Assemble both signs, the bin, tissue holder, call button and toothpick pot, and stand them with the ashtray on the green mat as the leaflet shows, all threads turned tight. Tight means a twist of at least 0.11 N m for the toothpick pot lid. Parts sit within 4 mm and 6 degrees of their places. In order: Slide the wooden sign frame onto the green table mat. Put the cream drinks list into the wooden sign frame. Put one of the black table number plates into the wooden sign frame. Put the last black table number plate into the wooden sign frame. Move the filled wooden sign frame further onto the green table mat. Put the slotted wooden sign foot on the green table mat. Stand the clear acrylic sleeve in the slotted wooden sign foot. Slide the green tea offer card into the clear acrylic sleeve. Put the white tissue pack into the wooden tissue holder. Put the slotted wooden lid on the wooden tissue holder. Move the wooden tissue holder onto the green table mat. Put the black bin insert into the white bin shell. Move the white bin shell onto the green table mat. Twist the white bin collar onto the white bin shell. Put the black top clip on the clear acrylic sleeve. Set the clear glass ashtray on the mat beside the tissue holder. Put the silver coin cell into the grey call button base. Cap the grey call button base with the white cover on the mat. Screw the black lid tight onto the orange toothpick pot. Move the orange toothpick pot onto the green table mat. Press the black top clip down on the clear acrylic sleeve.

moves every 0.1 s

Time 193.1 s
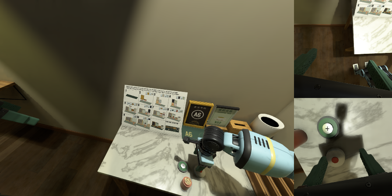C538 R564648303501600500521500598070e624577260 L403562306519591538590500456110e353551231

R513503474
R507510483
R503507493
R501503498
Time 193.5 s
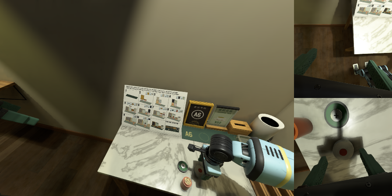C538 R567650297501600500521500598070e628576254 L403562306519591538590500456110e353551231

hold
hold
R500510500
R500520501
R500522500
